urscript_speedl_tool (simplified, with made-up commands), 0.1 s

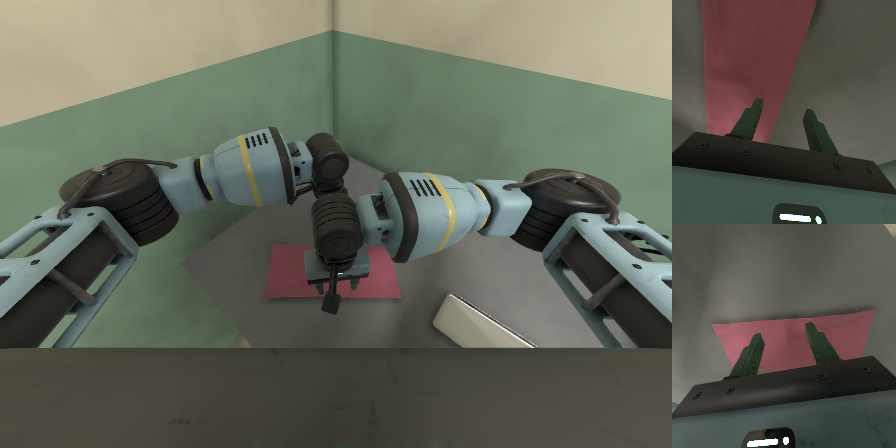R 3 460 194, 1 100 -1, -99 1 -13, 59. L -16 460 359, 1 100 1, -7 -1 100, 57. Base. Head 0 52. Camera 572, 0 78 62, 100 0 0

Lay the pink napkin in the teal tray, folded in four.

right: speedl(in_tool([-0.024, 0.026, 0.001, -0.01, 0.05, 0.26]), a=5)
right: rq_move(118)
left: speedl(in_tool([-0.019, 0.004, -0.002, 0.00, -0.04, 0.06]), a=5)
left: rq_move(116)
set_base([0.000, 0.000, 0.00])
set_head([0.00, 0.00])
